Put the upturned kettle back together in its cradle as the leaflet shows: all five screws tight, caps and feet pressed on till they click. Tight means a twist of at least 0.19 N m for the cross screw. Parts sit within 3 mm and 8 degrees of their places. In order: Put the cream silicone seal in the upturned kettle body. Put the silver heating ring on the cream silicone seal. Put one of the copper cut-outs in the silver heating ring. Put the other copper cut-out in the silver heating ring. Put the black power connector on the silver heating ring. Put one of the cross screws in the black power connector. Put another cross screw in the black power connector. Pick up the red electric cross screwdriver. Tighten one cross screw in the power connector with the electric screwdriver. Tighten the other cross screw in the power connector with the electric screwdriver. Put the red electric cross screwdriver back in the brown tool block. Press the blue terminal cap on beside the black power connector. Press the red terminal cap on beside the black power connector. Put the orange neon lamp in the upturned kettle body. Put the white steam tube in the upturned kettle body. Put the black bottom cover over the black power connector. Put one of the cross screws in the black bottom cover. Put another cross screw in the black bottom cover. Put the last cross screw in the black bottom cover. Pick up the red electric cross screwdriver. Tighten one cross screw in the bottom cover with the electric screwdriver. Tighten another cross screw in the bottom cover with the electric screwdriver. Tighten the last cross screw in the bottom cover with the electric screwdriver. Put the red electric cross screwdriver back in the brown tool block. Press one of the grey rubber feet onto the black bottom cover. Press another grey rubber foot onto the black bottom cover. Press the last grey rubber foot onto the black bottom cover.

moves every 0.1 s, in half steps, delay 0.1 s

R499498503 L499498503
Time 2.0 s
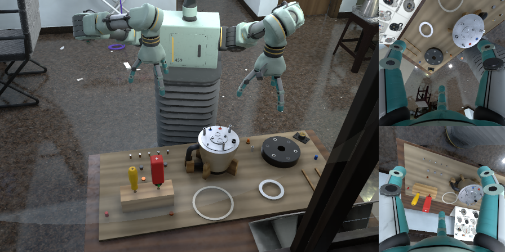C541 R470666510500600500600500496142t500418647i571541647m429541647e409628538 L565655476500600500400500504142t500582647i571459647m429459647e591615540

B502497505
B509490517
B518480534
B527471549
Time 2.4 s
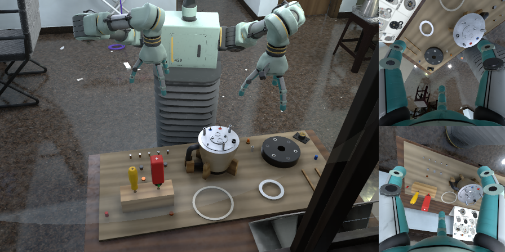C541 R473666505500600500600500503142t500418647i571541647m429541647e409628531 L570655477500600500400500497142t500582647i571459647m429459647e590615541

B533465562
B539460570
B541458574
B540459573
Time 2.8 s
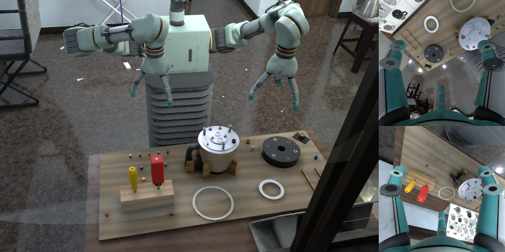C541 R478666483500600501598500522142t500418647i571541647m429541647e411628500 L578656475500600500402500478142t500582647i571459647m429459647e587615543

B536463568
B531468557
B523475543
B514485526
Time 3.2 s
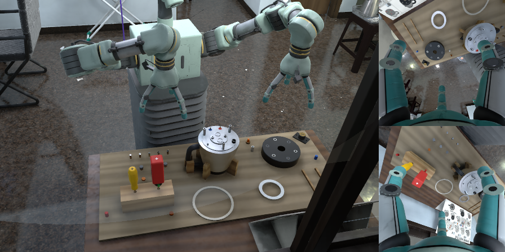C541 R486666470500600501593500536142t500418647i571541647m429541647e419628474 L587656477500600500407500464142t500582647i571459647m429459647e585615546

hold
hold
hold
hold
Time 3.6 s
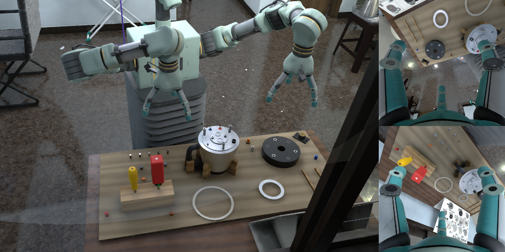C541 R487666471500600500593500537142t500418647i571541647m429541647e420628472 L588655479500600500407500463142t500582647i571459647m429459647e585615547

hold
hold
hold
hold
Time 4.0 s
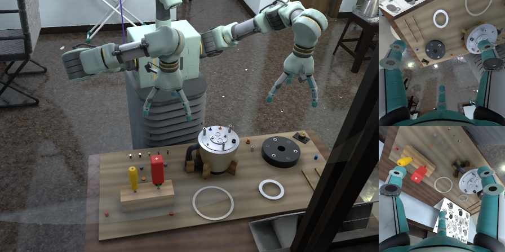C541 R487666469500600500593500537142t500418647i571541647m429541647e420628471 L587656477500600500407500463142t500582647i571459647m429459647e585615546

hold
hold
hold
hold
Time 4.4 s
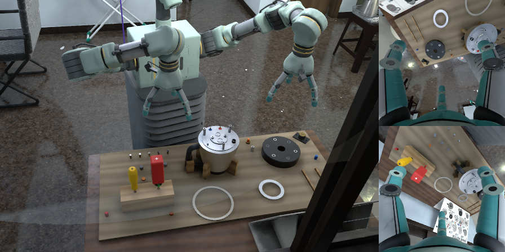C541 R487666470500600500593500537142t500418647i571541647m429541647e420628472 L588655478500600500407500463142t500582647i571459647m429459647e585615546

hold
hold
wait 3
R498496504
R496496505
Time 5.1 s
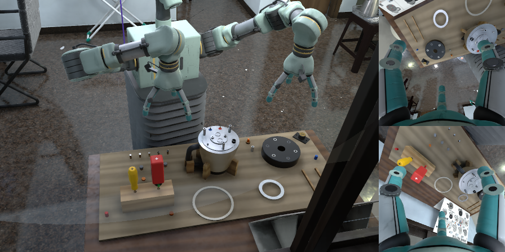C541 R487666470500600500593500537142t500418647i571541647m429541647e420628472 L588655478500600500407500463142t500582647i571459647m429459647e585615546

hold
hold
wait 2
B501500495
B502499481
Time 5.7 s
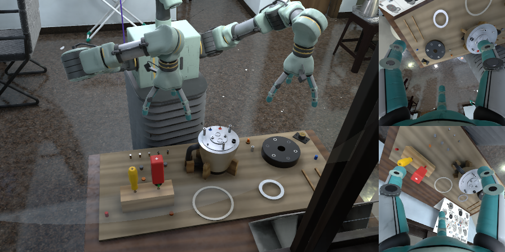C541 R486666470500600500593500536142t500418647i571541647m429541647e419628472 L587655477500600500407500463142t500582647i571459647m429459647e585615546

R498498501 B504497463
B506496448
B507495441
B506495444
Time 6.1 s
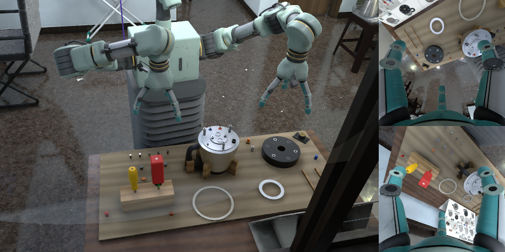C541 R474666468500600500596500526142t500418647i571541647m429541647e405628477 L575655464500600500404500474142t500582647i571459647m429459647e578615529

B505496456
B503498474
hold
hold
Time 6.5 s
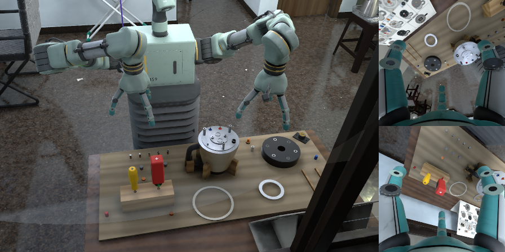C541 R460666466501600500599499516142t500418647i571541647m429541647e395628482 L560655451501600500401501484142t500582647i571459647m429459647e573615519

hold
hold
hold
hold
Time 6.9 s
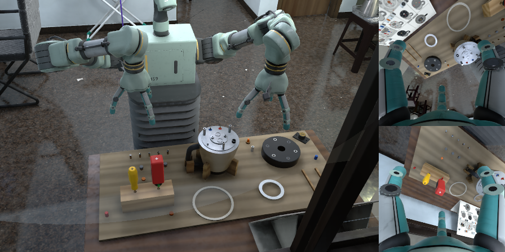C541 R461666466500600500599500516142t500418647i571541647m429541647e396628482 L561655452500600500401500484142t500582647i571459647m429459647e573615519

hold
hold
hold
hold
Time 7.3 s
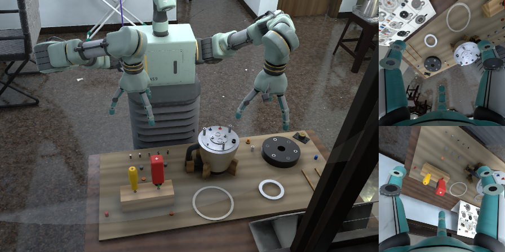C541 R461666466500600500599500516142t500418647i571541647m429541647e396628482 L561655452500600500401500484142t500582647i571459647m429459647e573615519

hold
hold
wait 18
Re502488506
Re499470517
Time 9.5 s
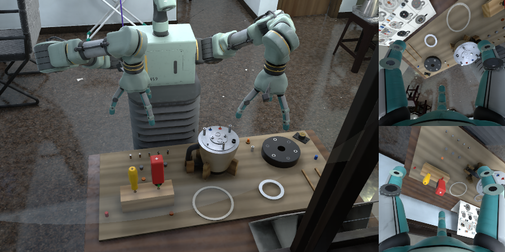C541 R461666466500600500599500516142t500418647i571541647m429541647e396627482 L561655452500600500401500484142t500582647i571459647m429459647e573615519

Re498450530
Re500436540
Re503432546
Re509430548
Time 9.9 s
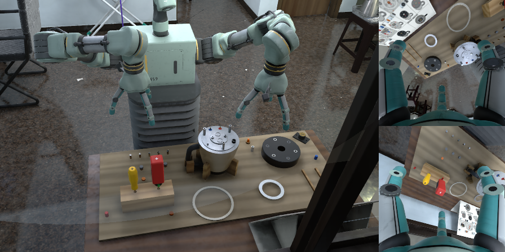C541 R461666466500600500599500516142t500418647i571541647m429541647e395619487 L561655452500600500401500484142t500582647i571459647m429459647e573615519

Re515430550
Re521430553
Re527430554
Re534432557
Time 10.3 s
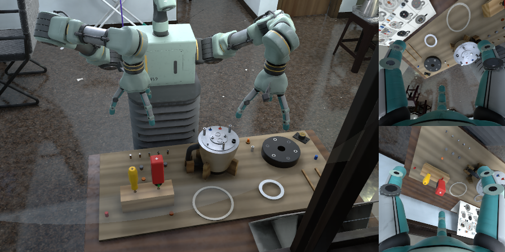C541 R461666466500600500599500516142t500418647i571541647m429541647e397607496 L561655452500600500401500484142t500582647i571459647m429459647e573615519

Re541434557
Re549436559
Re556440559
Re561444559
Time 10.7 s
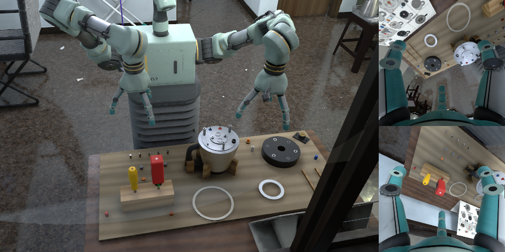C541 R461666466500600501599500516142t500418647i571541647m429541647e403597506 L561655452500600500401500484142t500582647i571459647m429459647e573615519

Re568448559
Re568456552
hold
hold
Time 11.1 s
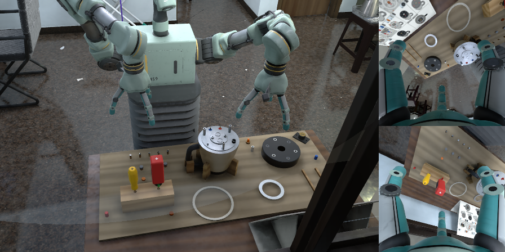C541 R461666466500600500599500516142t500418647i571541647m429541647e413589515 L561655452500600500401500484142t500582647i571459647m429459647e573615519

R497498502
hold
hold
hold
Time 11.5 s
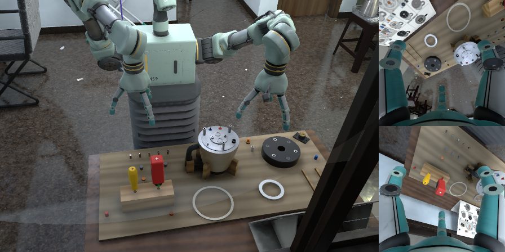C541 R461666466500600500599500516142t500418647i571541647m429541647e413589516 L561655452500600500401500484142t500582647i571459647m429459647e573615519

hold
R503488501500494500500t500507500i494496500m506496500 L495516503t500492500i493504500m507504500
R509480499500486500500t500512500i490494500m510494500 L492538503498498501500t500488500i489506500m511506500
R517478497499472498500t500511500i490495500m510495500e498516475 L487572501499496503500t500489500i490506500m510506500
R527482495499462498500t500509499i491495499m509495499e493524462 L483600499499494503500t500492500i491505500m509505500
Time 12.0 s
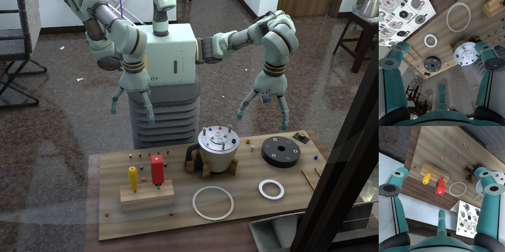C541 R462664466500600500598500520129t500428647i563536647m437536647e414589515 L561659452500600500401500484128t500572647i562464647m438464647e576617519

R532490494499454498500t500506500i491495500m509495500e486534448 L480620498499492503500t500494500i490506500m510506500
R534496490499450498500t500505500i491494500m509494500e488540439 L477632498498492504500t500495500i490506500m510506500
R534502490499448498500t500505500i490494500m510494500e488546436 L476638499498492504500t500494500i491505500m509505500
R535506492497448499500t500507500i490494500m510494500e497544443 L476640499499492506500t500493500i490506500m510506500
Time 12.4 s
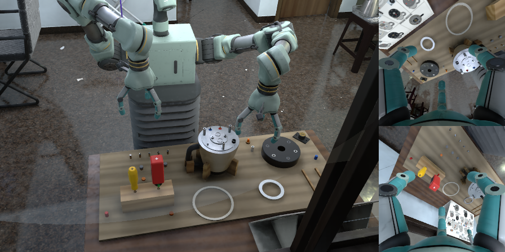C541 R467663465501600500590499543106t500436647i552530647m448530647e411594508 L558677451499600500402499480104t500564647i551471647m449471647e583628517

R535510492497446499500t500508500i490494500m510494500e508536452 L474640500499492506500t500492500i490506500m510506500
R535512492496446498500t500508500i490494498m510494498 L476640499499490506500t500492500i490506498m510506498
R535514492498446497500t500508500i490494494m510494494 L476640499499490506500t500491500i490506493m510506493
R536516494499448498500t500508500i490494490m510494490 L476640499498492504500t500491500i490506489m510506489
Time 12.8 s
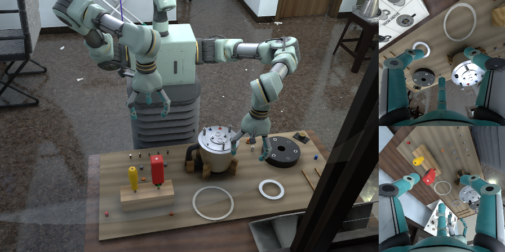C541 R473665463502600499574500567080t500446647i539522646m461522646e413599501 L554700450496600499403496475079t500554647i539478646m461478646e588641514

R535520492497448499500t500508500i489494488m511494488 L476640499498492504500t500492499i489506488m511506488
R537522491497448499500t500512494i491495492m509495492 L476640499498492504500t500489493i491505492m509505492
R535526492497446499500t500512491i497498496m503498496 L477638501499492506500t500488489i497502496m503502496
R535526492497446499500t500511489i498499499m502499499 L478634499498492504500t500487488i498501499m502501499
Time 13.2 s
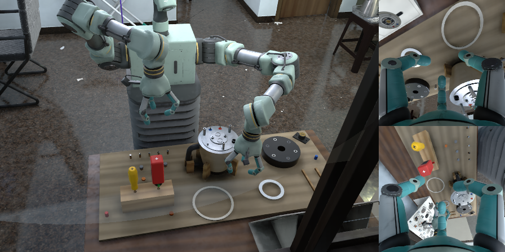C541 R479668461502600499550500587050t500461641i526515633m474515633e417602497 L550725449494600498405494470048t500538640i525485633m475485633e589654511

R535530492497446499500t500511491 L481622500498494504500t500490494
R535530492496446498500t500509498i491495496m509495496 L484604501499494503500t500493500i491505496m509505496
R535534492496448498500t500495504i499499500m501499500 L487580501t500506504i499500500m501500500
R535536492496448498500t500497500 L491556501t500502499
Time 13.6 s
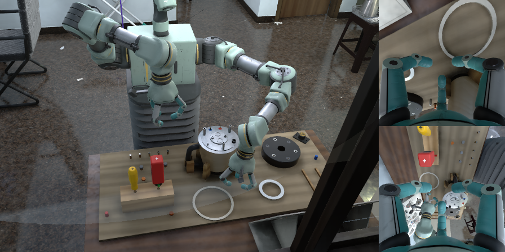C541 R485673460503600498526501597036t500471635i522512631m478512631e421605494 L548741449492600498406492468036t500529636i521488631m479488631e588665509

R535540492497448499500t500501496 L494532502t500499496
R535540492497446499500 Lt500495496i502499501m498499501
R535544492497446499500t500504498i494497497m506497497 Lt500494497i492505496m508505496
R535548492497446499500t500509496i485492491m515492491 Lt500487493i483510489m517510489
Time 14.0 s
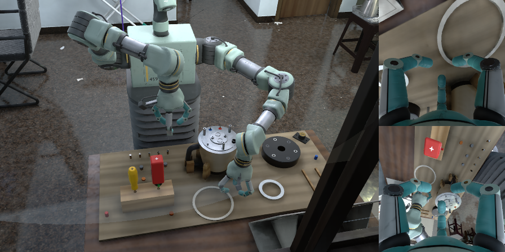C541 R491680458504600498494503600039t500471633i523513632m477513632e425610489 L547747449492600497406491467037t500528633i522487632m478487632e588668508

R535552492494448499500t500502500i499500500m501500500 Lt500499500i502499501m498499501
R533558493494448499500t500499501i506504503m494504503 Lt500504502
R535562492494446499500t500496502
R533568493496446500500
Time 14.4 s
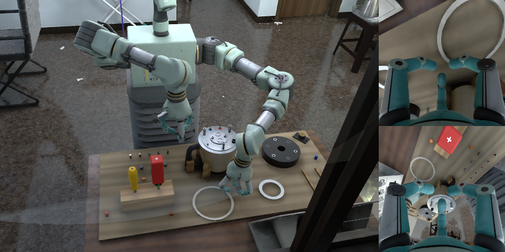C541 R496688457505600497470505595034t500473632i521512632m479512632e430616485 L547747449492600497406491467035t500526632i521487632m479487632e588668508

R535576492496446500500
R535584492496448500500
R535596492496448500500
R535608492496448500500
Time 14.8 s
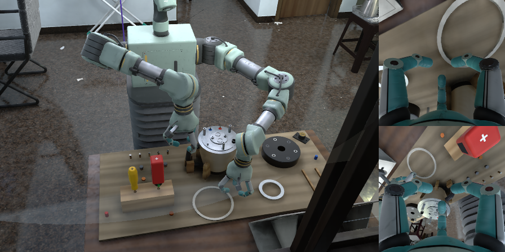C541 R502700455506600496444506582040t500472633i524514632m476514632e435625481 L547747449492600497406491467040t500528633i524486633m476486633e588668508

R533622493496450500500
R529634493494452499500e542590469
R526642496496460498500
R518644495497468499500
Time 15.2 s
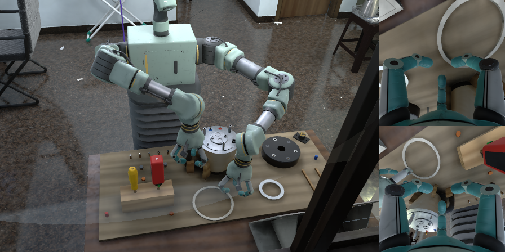C541 R508719454506600496424508564040t500472633i524514632m476514632e441637476 L547747449492600497406491467040t500528633i524486633m476486633e588668508

R513634499497478499500
R507618500497486499500
R504590502
R499564503
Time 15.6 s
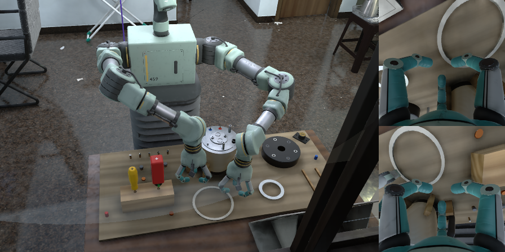C541 R510740453507600496416508554040t500472633i524514632m476514632e446651474 L547747449492600497406491467040t500528633i524486633m476486633e588668508

R497536502
hold
hold
R498500501
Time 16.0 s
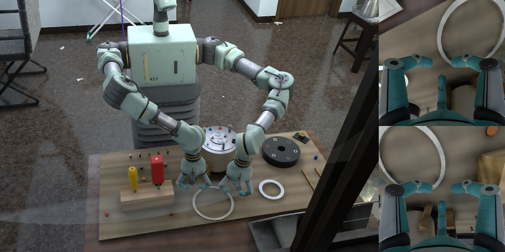C541 R510747453507600495416509554040t500472633i524514632m476514632e446654473 L547747449492600497406491467040t500528633i524486633m476486633e588668508

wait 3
R498496504
hold
L497496502
L495494503
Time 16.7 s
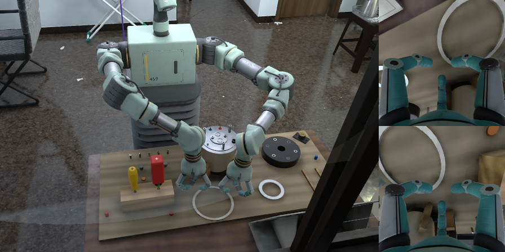C541 R510747453507600495416509554040t500472633i524514632m476514632e446654473 L547747449492600497406491467040t500528633i524486633m476486633e588668508

hold
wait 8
R496498500
hold
hold
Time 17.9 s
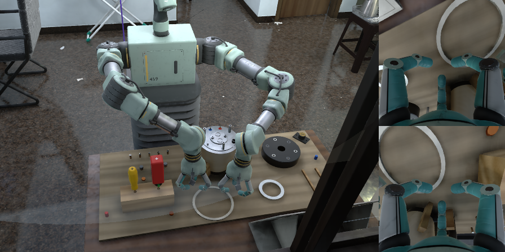C541 R510747453507600495416509554040t500472633i524514632m476514632e446654473 L547747449492600497406491467040t500528633i524486633m476486633e588668508

hold
hold
R503524498t500506500i496497500m504497500 L496524500t500494500i496503500m504503500
R508548495 L493550497
R508564495t500505500i496497500m504497500 L491566496t500495500i496503500m504503500
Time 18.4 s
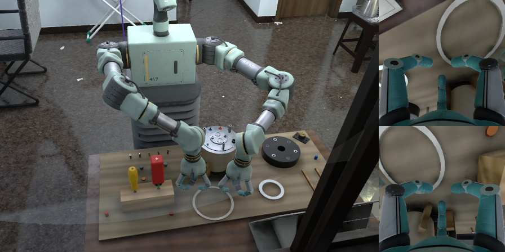C541 R510748453507600495416509554035t500475633i522513632m478513632e447656473 L547748449492600497406491467035t500525633i522487633m478487633e587669508

R505562497t500503500i496498500m504498500 L493562497t500497500i496502500m504502500
R500540500t500503500i496498500m504498500 L497540499t500498500i496502500m504502500
Rt500503500i496498500m504498500 Lt500497500i495502500m505502500
Rt500504500i496498500m504498500 Lt500497500i496502500m504502500
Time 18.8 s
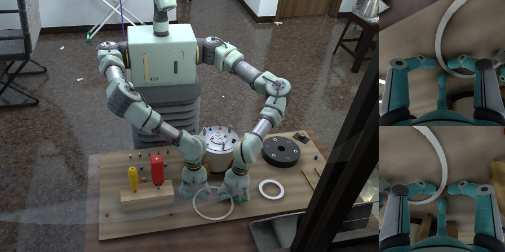C541 R512758452507600496416508554024t500480633i517510632m483510632e449663473 L546757448492600498406491467025t500521633i518490633m482490633e586674507

R498500504t500504499i496498500m504498500 L498500504t500496500i496502500m504502500
Rt500504499i496498500m504498500 Lt500496500i496502500m504503500
R498500501t500504500i496498501m504498501 Lt500496500i496502500m504503500
Rt500504500i496498500m504498500 Lt500496500i496502500m504502500
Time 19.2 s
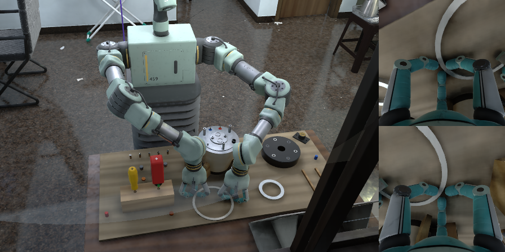C541 R512758452507600495416509554014t500484632i513507632m487507632e449663473 L546758448492600497406491467014t500516633i513493632m487493632e586675507

Rt500498500i496498500m504498500 Lt500495499i496502500m504502500
Ri496497500m504498500 Lt500501499i496502500m504502500
Ri496497500m504497500 Li496503500m504503500
Ri496497500m504498500 Li496503500m502502500
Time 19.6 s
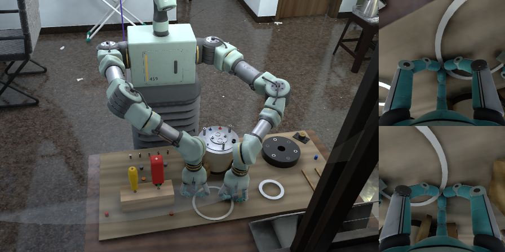C541 R511758452507600495416509554008t500483632i509505632m492505632e449663473 L546758448492600497406491467008t500515633i509494633m491494633e586675507

Ri496497500m502499500 Li496503500m499500500
Rt500501500i499499500 Lt500499500i499501499m501501499
Rt500503499i497498497m503498497 Lt500497499i497503497m505503497
Rt500505497i494497495m506497495 Lt500496498i496503496m506503496
Lm505503497
R499498503t500503499i496497497m504497497 L497496502
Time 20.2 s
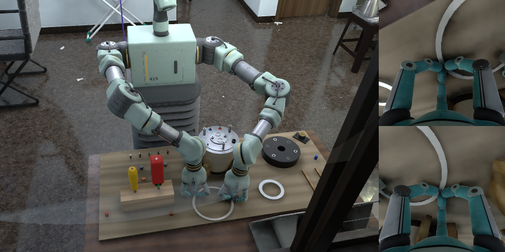C541 R511758452507600495416509554005t500484632i507504632m493504632e449663473 L546758448492600497406491467005t500515632i507495633m493495632e586675507

R499484503 L497484502
R499466503 L497464502t500496498i495504496m505504496
R499432503 L497430502
R498402504 L497400502t500494498i493505495m507505495
R499378506 L497378507
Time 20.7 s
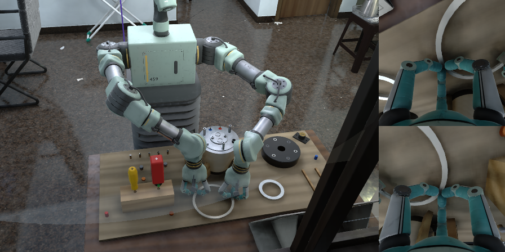C541 R512748452507600495416509554005t500484632i507505633m493504632e448657473 L546748448492600497406491467005t500515633i507495633m493495633e587670507

R499364510t500504498i494496496m506496496 L496366509
R501360516 L498360515
R501358523 L499360522500502500500
R503360531500502500500t500505498i493495495m507496495 L502360529
